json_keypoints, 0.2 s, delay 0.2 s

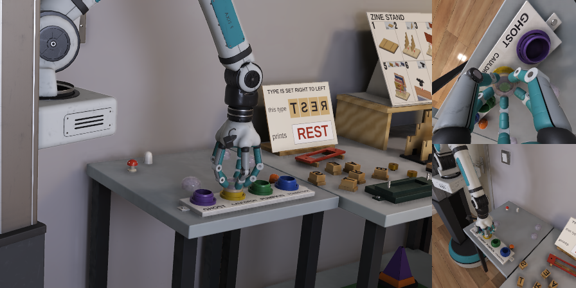R 495 -169 901, 0 0 -100, 50 87 0, 38, tips 0 -26 146, 26 -9 145, 17 23 146, -16 22 146, -25 -8 146. Base. Camera -825 -1129 1427, 76 59 -26, 63 -77 8
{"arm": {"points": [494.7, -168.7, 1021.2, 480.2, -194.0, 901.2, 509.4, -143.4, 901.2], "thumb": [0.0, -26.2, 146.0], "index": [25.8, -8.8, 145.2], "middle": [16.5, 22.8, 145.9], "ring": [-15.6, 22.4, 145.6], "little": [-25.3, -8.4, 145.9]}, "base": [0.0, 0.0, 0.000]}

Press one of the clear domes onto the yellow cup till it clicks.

{"arm": {"points": [494.1, -167.9, 1027.3, 483.4, -186.6, 907.3, 505.0, -149.3, 907.3], "thumb": [0.0, -11.3, 138.9], "index": [6.8, -1.7, 135.6], "middle": [3.6, 5.4, 135.9], "ring": [-3.9, 6.0, 135.7], "little": [-5.6, -1.8, 135.5]}}
